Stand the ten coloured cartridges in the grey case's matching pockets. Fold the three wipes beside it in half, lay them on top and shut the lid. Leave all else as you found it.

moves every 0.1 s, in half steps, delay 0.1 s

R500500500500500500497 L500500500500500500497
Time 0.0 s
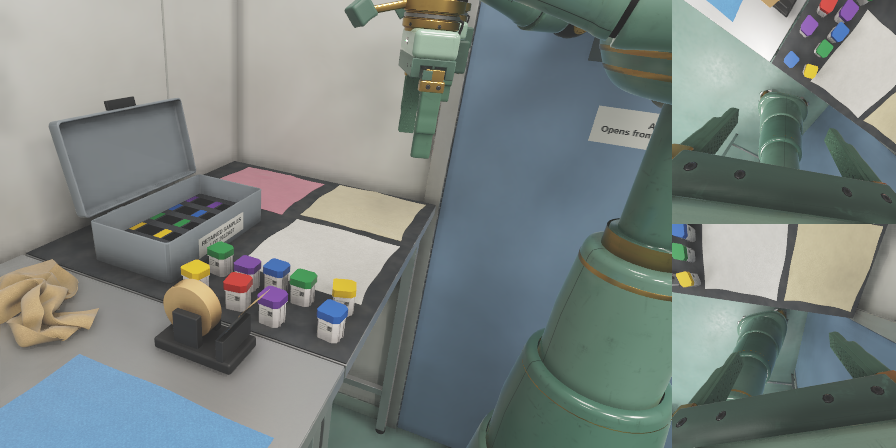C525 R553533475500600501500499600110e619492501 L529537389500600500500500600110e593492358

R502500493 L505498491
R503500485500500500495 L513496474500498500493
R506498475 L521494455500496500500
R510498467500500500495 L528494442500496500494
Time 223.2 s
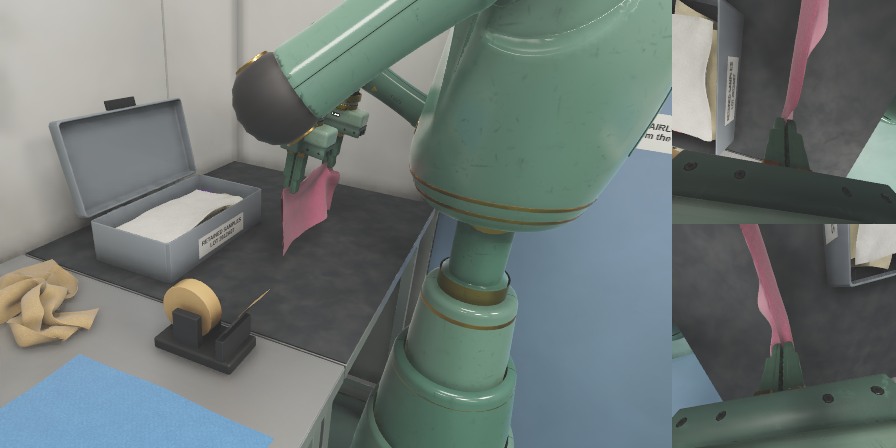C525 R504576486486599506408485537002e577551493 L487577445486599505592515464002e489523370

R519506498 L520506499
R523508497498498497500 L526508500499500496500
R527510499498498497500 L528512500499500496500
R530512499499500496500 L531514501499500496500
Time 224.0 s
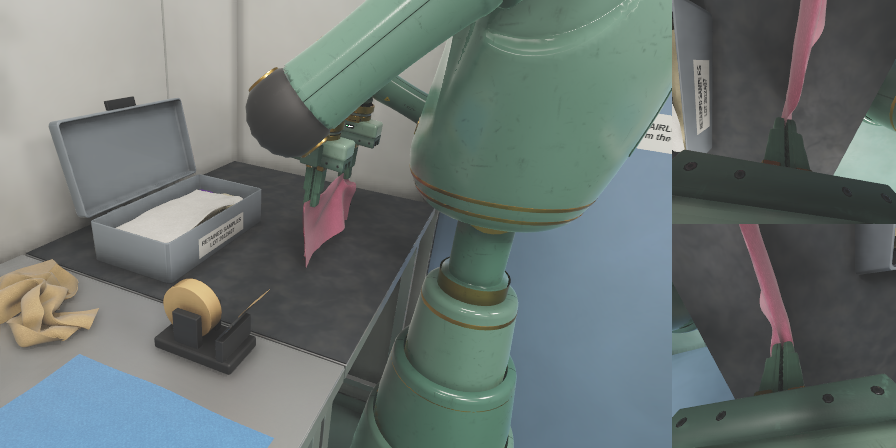C525 R514583486492600504407491537002e585552495 L497584445492600503593509463002e492527372

R492530509499500498500 L492530509
R487528510 L487530510
R483528511 L483528511
R480526511 L480526511
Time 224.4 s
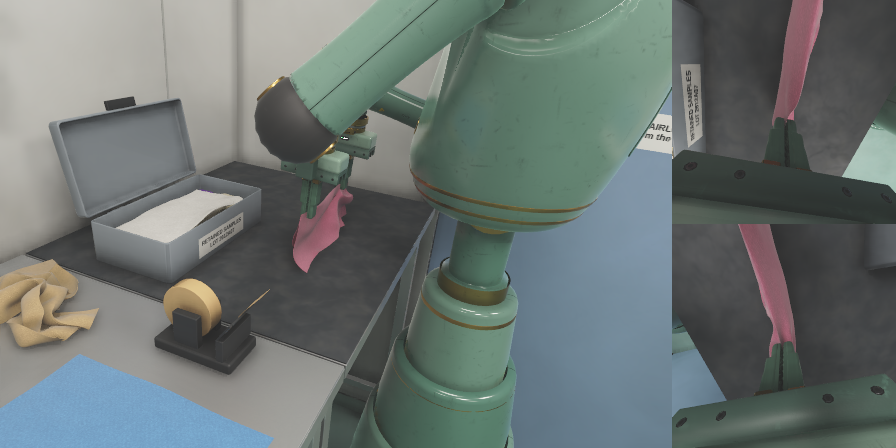C525 R512590489494600503407493536002e585551500 L495591447494600503593507463002e494529374

R480526511 L480524511
R480526511 L480526511
R482524509 L482526509
R480524511 L482524509
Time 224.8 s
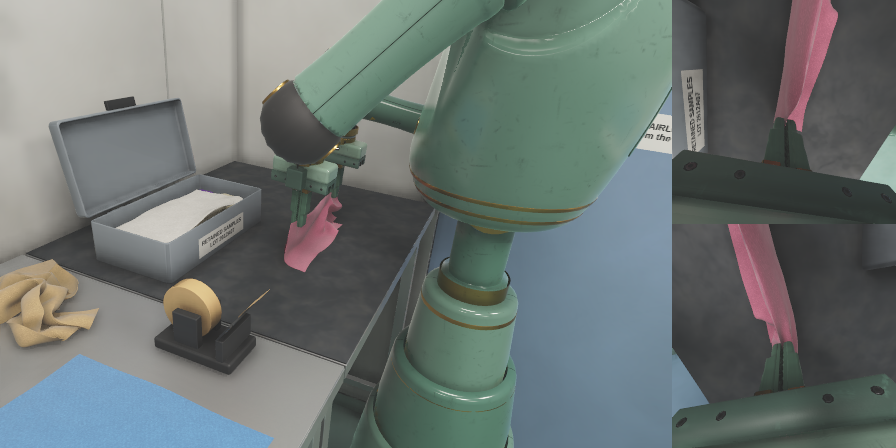C525 R507596491494600503407493536002e581550504 L491597450494600503593507463002e495530377

R479524512 L479524509
R477524510500500503500 L477524510
R477524510 L477524510501500502500
R478522507 L477524510
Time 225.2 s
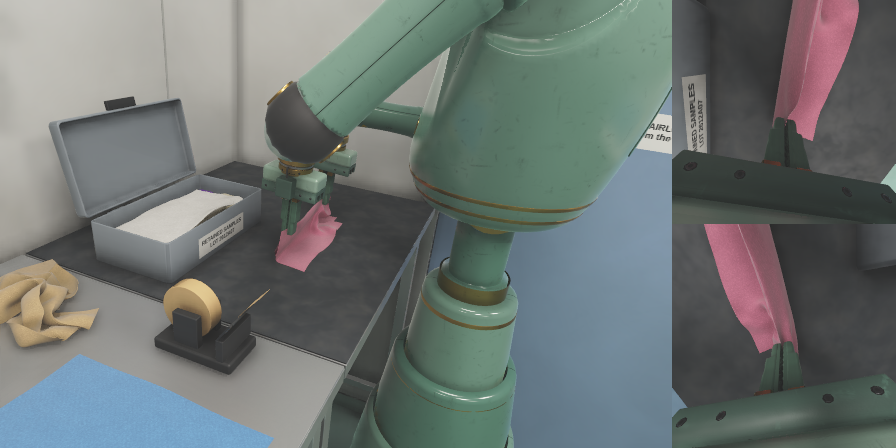C525 R503602493493600503407493536002e577550506 L486602452494600503593507463002e496531380

R478522507501500502500 L476522509501500502500
R476522509 L475522507
R475522510 L475522510501500502500
R476520511500500503500 L476520511
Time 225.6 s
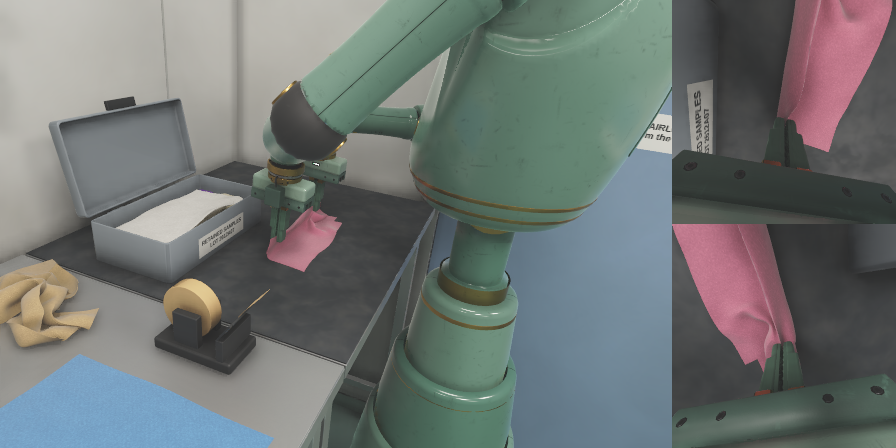C525 R498606495493600503407492536002e573549507 L482607453493600503593508464002e497531384

R479516509 L479516509
R483512508 L482512506
R487510506 L487510506
R490506503 L491508505
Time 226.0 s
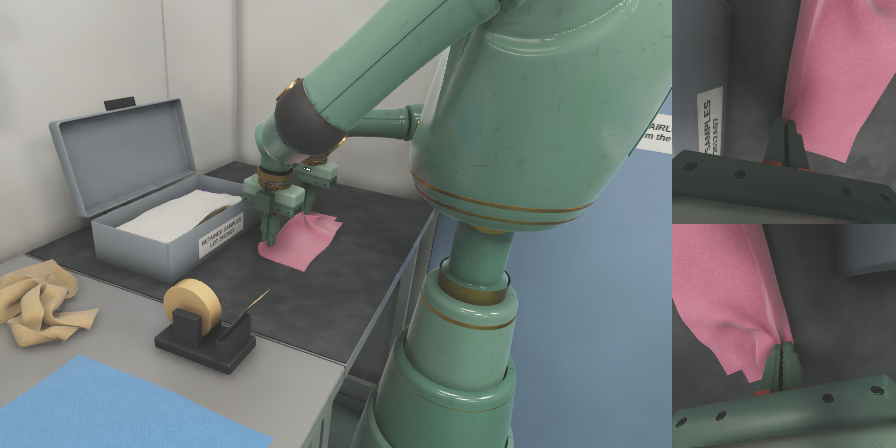C525 R493610497492600503407492536002e568548508 L476611456493600503593508464002e498531388

R494504502
L499504498
hold
L502504499
R501498502500500500512
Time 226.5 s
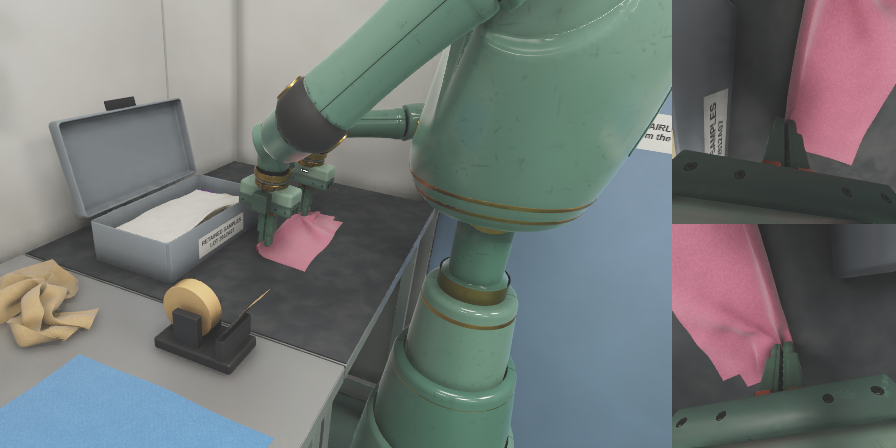C525 R492611497492600503407491536002e567547508 L475612456492600504593509463002e498530390

L503504500500500500500
hold
hold
hold
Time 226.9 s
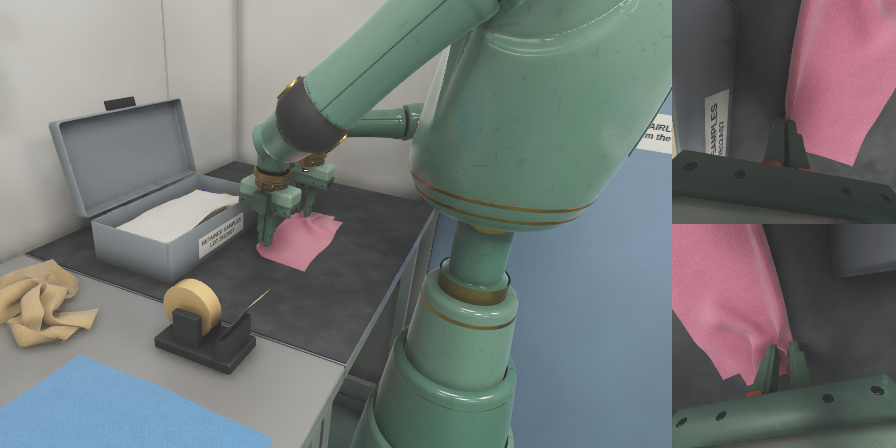C525 R492611497492600503407491536014e567547508 L475612456492600504593509463002e498530390

hold
R502494499
R502486499
R502478499
R503474500
R512478503499500493500
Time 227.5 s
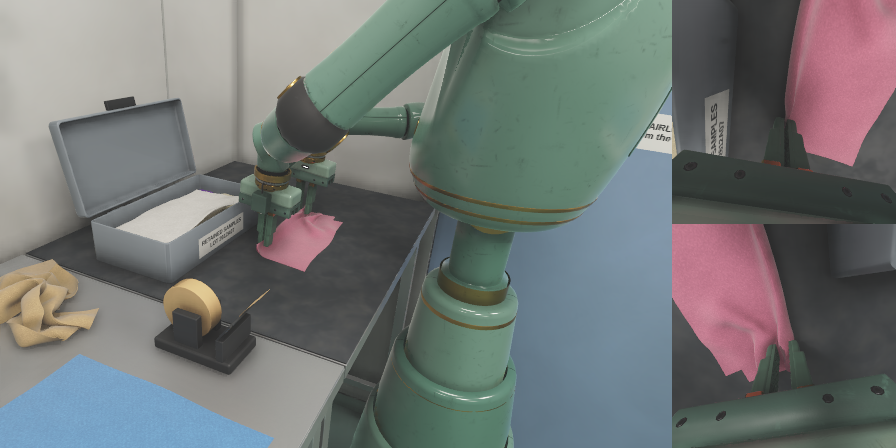C525 R492608497492600503407491536014e567547508 L475612456492600504593509463002e498530390

R521484507497500487500
R519488505496500488500
R514494504497500492500
R507498502
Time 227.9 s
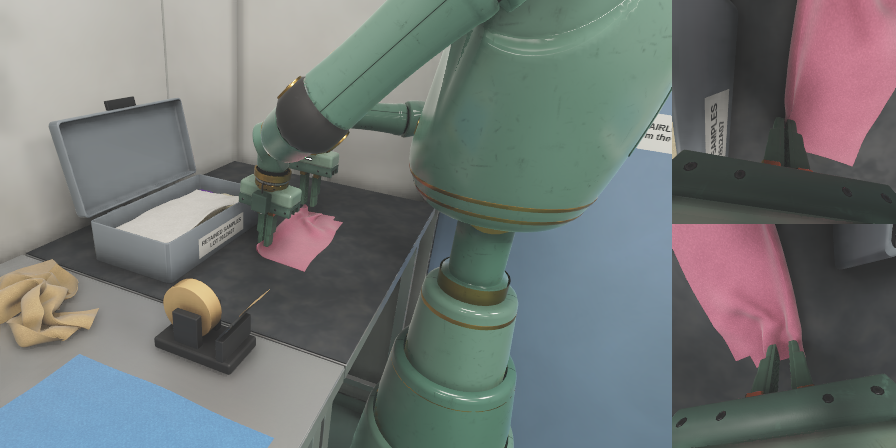C525 R495605498498600501407498537014e568547508 L475612456492600504593509463002e498530390

hold
hold
R496500498499498498509
R492502496499496498525
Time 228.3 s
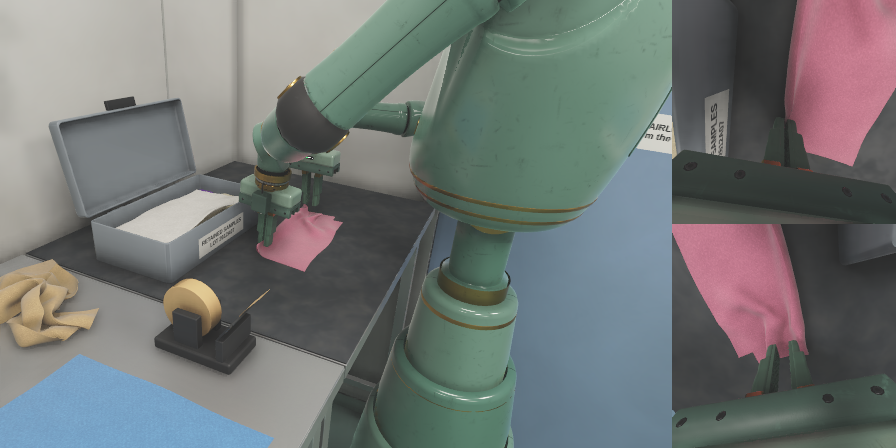C525 R496604499500600501407499537014e568547508 L475612456492600504593509463002e498530390

R488504494500492500500
R485504494500490500517
R482506494500490500500
R482508494500490500500
